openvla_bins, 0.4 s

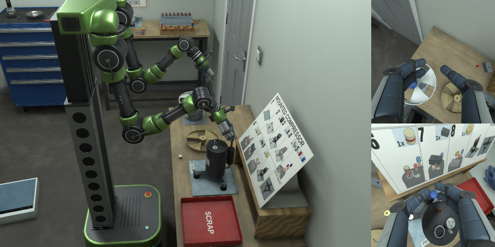R 212 57 1542, 54 84 9, -32 30 -90, 9, tips 0 -14 146, 12 12 146, -12 14 147. L 137 -261 1892, 45 53 72, 52 50 -69, 29, tips 0 23 146, 12 -22 146, -12 -22 147. Base. Camera 2017, 1 -81 -59

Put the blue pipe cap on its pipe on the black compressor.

128 133 132 127 129 127 13 128 128 128 128 128 128 128 128 128 128 128 128 128 128 128 59 128 128 128 128 128 128 128 128 128 128 128 128
